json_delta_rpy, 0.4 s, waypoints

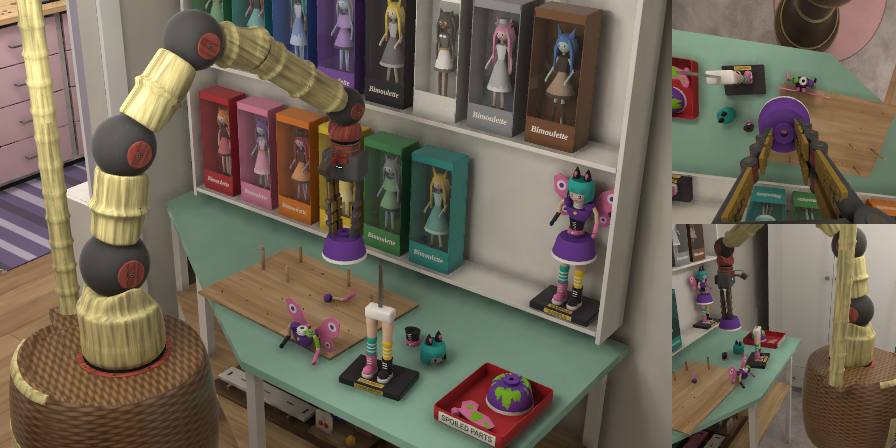R 578 137 1088, -1 0 -100, -57 82 0, 32. Base. Camera -323 -1654 2064, 40 81 -44, 90 -44 -1

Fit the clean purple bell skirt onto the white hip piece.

{"arm": {"position": {"x": 44.0, "y": -138.8, "z": 65.4}, "rotation": {"roll": -0.5, "pitch": -0.1, "yaw": 0.0}, "grip": 0.20}}
